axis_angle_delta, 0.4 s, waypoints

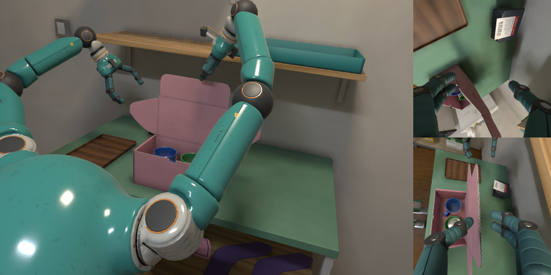R 610 -17 378, 21 54 -82, 93 16 34, 29, tips 0 -24 146, 12 22 147, -12 22 147. L 607 289 257, 39 -50 -77, 85 -13 51, 94, tips 0 56 145, 12 -55 146, -12 -55 146. Base. Camera -338 -497 595, 83 40 -38, 46 -88 9

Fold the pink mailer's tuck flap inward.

right position: 0.0 0.0 0.0; gripper: 2.9; thumb: 0.0 0.0 0.0; index: 0.0 0.0 0.0; middle: 0.0 0.0 0.0
left position: 2.5 -0.2 -0.6; rotation: -0.84 -0.40 0.36 10.3; gripper: 9.4; thumb: 0.0 0.0 0.0; index: 0.0 0.0 0.0; middle: 0.0 0.0 0.0
